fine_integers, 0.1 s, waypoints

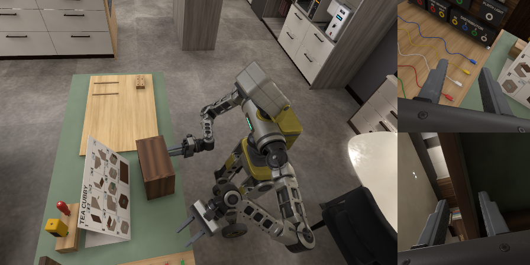R 490 15 1052, 99 17 1, 1 0 -100, 40. L 484 457 1199, 77 36 -53, 43 -90 0, 42. Base. Camera 558 673 2019, -19 -61 -77, -98 17 11
49015,1524,105245,-12764,10752,-10919,3983,48420,45700,119941,-25127,-5615,-13948,4177,0,0,0

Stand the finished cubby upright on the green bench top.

46710,-115,106245,-12773,10727,-10844,5666,48321,45768,120042,-25091,-5623,-13971,4177,-34,-16,5
